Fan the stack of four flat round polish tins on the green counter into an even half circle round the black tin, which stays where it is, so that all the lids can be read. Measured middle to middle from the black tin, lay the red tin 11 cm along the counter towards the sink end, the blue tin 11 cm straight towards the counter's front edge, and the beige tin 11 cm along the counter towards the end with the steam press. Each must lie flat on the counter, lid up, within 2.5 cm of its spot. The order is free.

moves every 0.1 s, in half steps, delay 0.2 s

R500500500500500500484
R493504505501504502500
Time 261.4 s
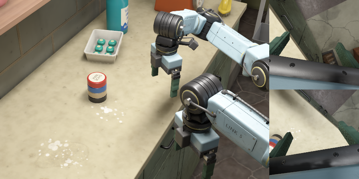C538 R527716534500600499545500411110e564693591 L538699435499600500545500411110e593658386

R482510515500512504500
R463522531499518509500e504542500
R441532548500522511500e510548503
R427538562500526511500e515540505
R421538567499528513500e515528505
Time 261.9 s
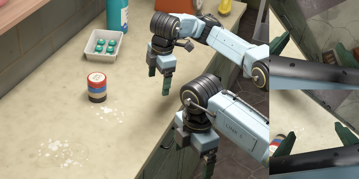C538 R519720541494600499534501406094e565701592 L538699435499600500545500411110e593658386

R418536570499530515500
R415530573502532516500
R413526574502532516500
R411524575500532517500
R411520575499532515500
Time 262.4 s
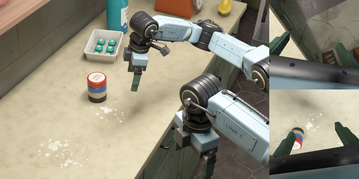C538 R497729560482598502506503400094e567705592 L538699435499600500545500411110e593658386

R411516575499532515500
R420512569501530515500
R433508560501526515500
R449502545501524513500
R465500531500520511500
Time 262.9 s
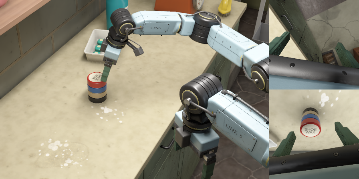C538 R476734578472596508478502403094e563694591 L538699435499600500545500411110e593658386

R479498517501514508500
hold
hold
R500502500
R499510498
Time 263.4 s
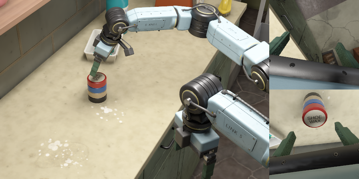C538 R471733583468594511467500406094e562689590 L538699435499600500545500411110e593658386

R497522499
R497536497
R495548498
R491548499
R490540502
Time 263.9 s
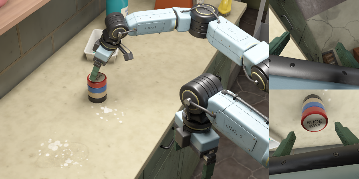C538 R470741582468594512467500406094e561689590 L538699435499600500545500411110e593658386

R492526501
R496518501498500501461
R496510501
R498506501500500500500
hold
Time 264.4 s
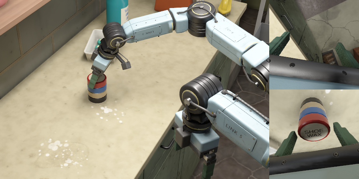C538 R468748583467594511467500406073e559686588 L538699435499600500545500411110e593658386

hold
R503486503
R506472510
R515462533
R524464557
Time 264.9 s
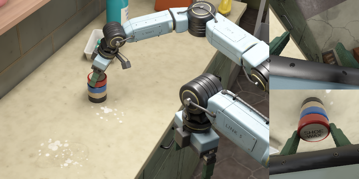C538 R469745584468594511467500406070e560687589 L538699435499600500545500411110e593658386

R534482577e531602514
R542504587e531594507
R539536579
R530562561
R517572534
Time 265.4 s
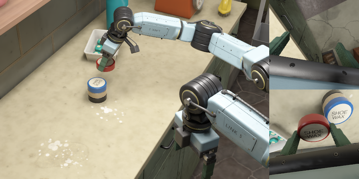C538 R478744603468594510467499405070e568710592 L538699435499600500545500411110e593658386

R507568512
R501550502
R500530500
R500512500
hold
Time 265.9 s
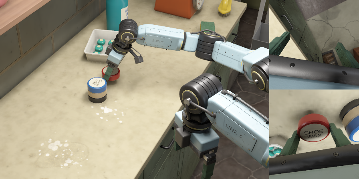C538 R480759607468594511467500406070e572717592 L538699435499600500545500411110e593658386

hold
hold
R502510499
R502518499
R502524499
R499522498
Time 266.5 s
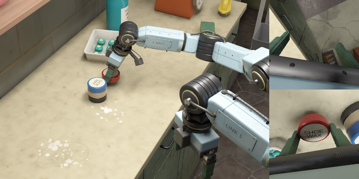C538 R480762607468594511467500406070e572718592 L538699435499600500545500411110e593658386

R499518498
R500512500
R500508500
R500504500500498500515
hold
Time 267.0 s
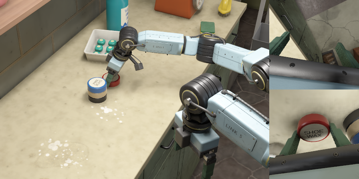C538 R480766607468594511467500406070e572719591 L538699435499600500545500411110e593658386

hold
hold
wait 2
R500486500
R500468500
R500438500e497486503
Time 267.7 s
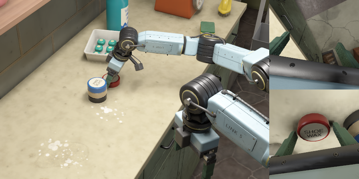C538 R480766607468594511468500405085e572719592 L538699435499600500545500411110e593658386

R501418497
R493410481500502500500
R486420458500502500509
R475450430
R471484413
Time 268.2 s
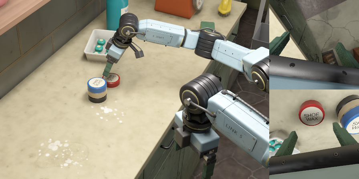C538 R479747604468594511467500406086e569711593 L538699435499600500545500411110e593658386

R472502416
R478506431
R484506453
R490504469
R496504484
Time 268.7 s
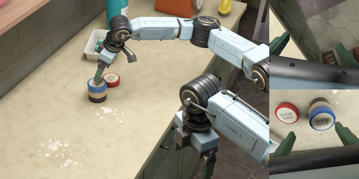C538 R473743584468594512467501406094e563696591 L538699435499600500545500411110e593658386

R499502496
hold
hold
R496512501
R491524505
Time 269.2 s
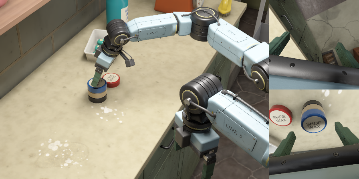C538 R472744581467594511467500406094e563693591 L538699435499600500545500411110e593658386

R488536507
R486542508
R489536504
R493522503500500500461
R496510501
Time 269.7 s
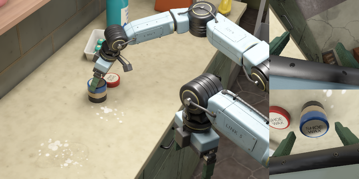C538 R469752583467594512467500406094e559685588 L538699435499600500545500411110e593658386

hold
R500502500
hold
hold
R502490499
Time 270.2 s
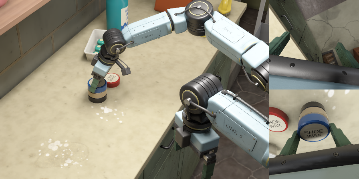C538 R468754583467594512467500406070e558685587 L538699435499600500545500411110e593658386

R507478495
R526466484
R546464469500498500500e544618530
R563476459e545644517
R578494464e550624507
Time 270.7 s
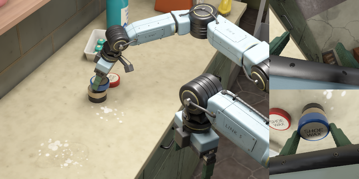C538 R473748579467594511468500405071e564697591 L538699435499600500545500411110e593658386

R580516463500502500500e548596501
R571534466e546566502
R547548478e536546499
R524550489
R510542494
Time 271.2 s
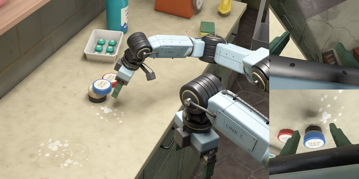C538 R491753571467594511467500405060e576721592 L538699435499600500545500411110e593658386

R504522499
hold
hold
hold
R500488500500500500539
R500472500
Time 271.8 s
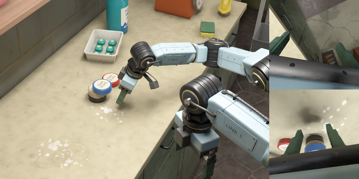C538 R493759570468594511467500405055e578724592 L538699435499600500545500411110e593658386

R496448501
R490434506
R467440519
R446458532
R441482536
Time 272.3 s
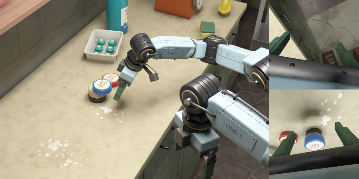C538 R491747571467594511468500405094e573717593 L538699435499600500545500411110e593658386

R448498531
R463504521
R477504513
R490502506
R495500504
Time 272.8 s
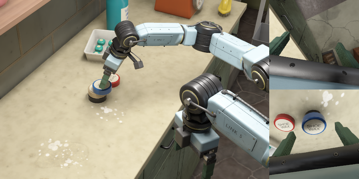C538 R478744578468594511467500405094e567705592 L538699435499600500545500411110e593658386

hold
hold
R496512501
R493526503
R486538503
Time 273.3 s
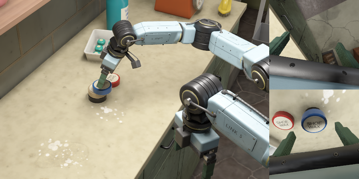C538 R477744579467594511468500405094e566704592 L538699435499600500545500411110e593658386

R485542506
R487536505
R491524504500500500461
R496510501
R500504500
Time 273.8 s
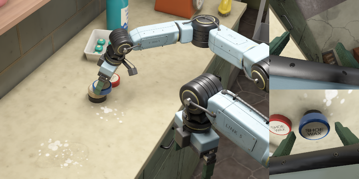C538 R473753580467594511467500405094e564697591 L538699435499600500545500411110e593658386

hold
hold
R502490499
R508476493
R530464478
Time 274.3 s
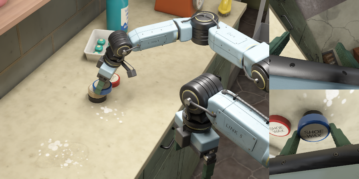C538 R473754580468594511467500405070e564698591 L538699435499600500545500411110e593658386

R558466467
R576490464
R578516464
R558542471
R532552483
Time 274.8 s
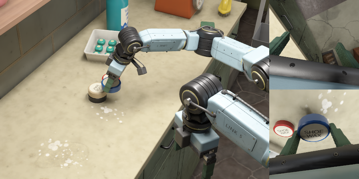C538 R486749573467594511467500405070e574718593 L538699435500600500545500411110e593658386

R514546492
R505532496
R501516497
hold
hold
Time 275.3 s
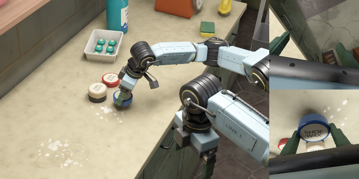C538 R493759570468594511467500406070e578723592 L538699435499600500545500411110e593658386

hold
R500508500
R502518499
R502524499
R500522500
R500518500
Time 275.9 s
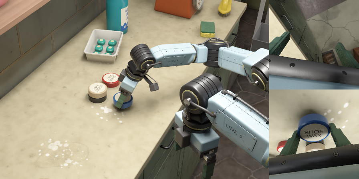C538 R493762570468594511467500405070e579724592 L538699435499600500545500411110e593658386

R501512497
R499506498
R500504500500500500515
hold
hold
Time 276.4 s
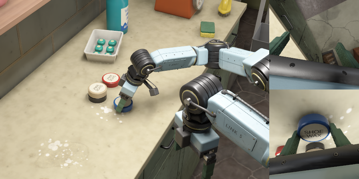C538 R493766570468594511467500406070e579725592 L538699435499600500545500411110e593658386

hold
hold
hold
R500484500
R498464501
R493436503e487486501
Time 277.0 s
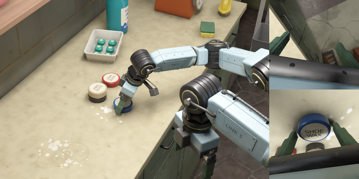C538 R493765570468594511467500406085e579725592 L538699435499600500545500411110e593658386

R484422508e477474500
R454436524e460448502
R425464539500500500509
R418488544
R431502537500500500500
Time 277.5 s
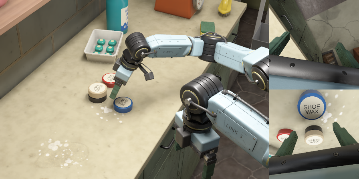C538 R484750575468594511467500405093e570714592 L538699435499600500545500411110e593658386

R453506529e466402496
R470502522e477408492
R485502512e486448491
Re496484495
hold
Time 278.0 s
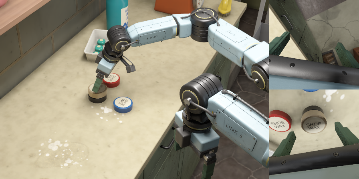C538 R472749582468594511467500405094e562691591 L538699435499600500545500411110e593658386

hold
R498512501
R493526503
R488538507
R486540508
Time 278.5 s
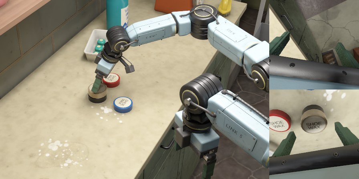C538 R471752582468594511468500405094e561688590 L538699435499600500545500411110e593658386

R489534504
R492522501500500500461
R496510501
R498504501
R501502502
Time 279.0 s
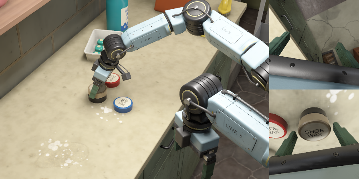C538 R468760583468594511468500405072e556683585 L538699435499600500545500411110e593658386

hold
hold
R499488498
R496474491
R481464467
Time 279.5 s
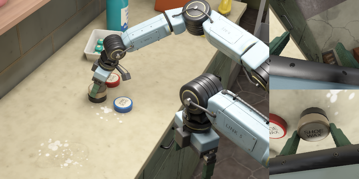C538 R468759583468594511468500405070e556683586 L538699435499600500545500411110e593658386

R468466439
R458478420
R456496414
R462518424
R472530444
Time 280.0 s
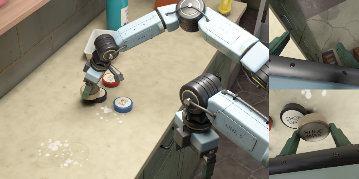C538 R460753566468594511468500405070e546675574 L538699435499600500545500411110e593658386

R484530470
R493522488
R499512498
hold
hold
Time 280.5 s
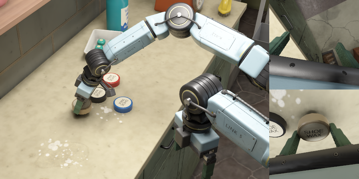C538 R456759558468594511468500405070e540676566 L538699435499600500545500411110e593658386

R500500500
hold
R500508500
R500518500
R500524500
R500522500
R502518499
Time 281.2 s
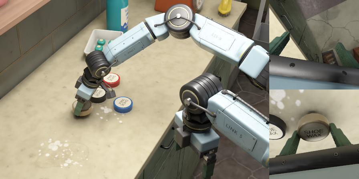C538 R456762558468594511468500405070e539678565 L538699435499600500545500411110e593658386

R500510500
R500506500
R500504500500502500515
hold
hold
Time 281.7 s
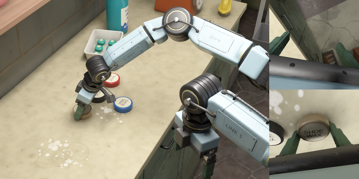C538 R456766558468594511468500405070e538679565 L538699435499600500545500411110e593658386

hold
hold
hold
R500490500
R500474500
R502452499
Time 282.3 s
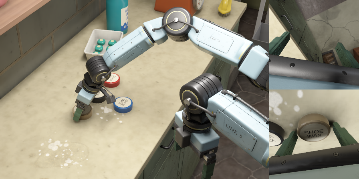C538 R456765558468594511467500406085e538679565 L538699435499600500545500411110e593658386

R506434498
R520422490
R537422484e540464536
R550430479e546472542
R557440476
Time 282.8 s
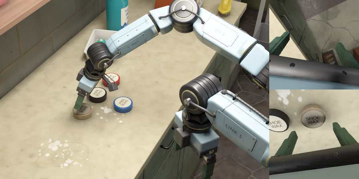C538 R460748556467594511467500406085e545670571 L538699435500600500545500411110e593658386

R552454478
R542464482
R531476486
R518486491
R509494496
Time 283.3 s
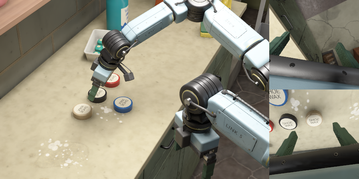C538 R472736551467594511467500406085e555666579 L538699435500600500545500411110e593658386

hold
hold
hold
hold
hold
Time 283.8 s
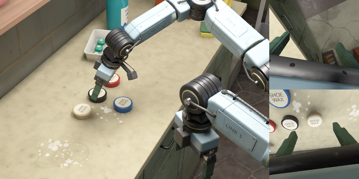C538 R474735551468594511467500406085e555666579 L538699435499600500545500411110e593658386

hold
hold
hold
hold
hold
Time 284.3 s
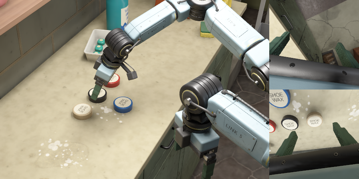C538 R474735551468594511467500406085e555666579 L538699435499600500545500411110e593658386

done
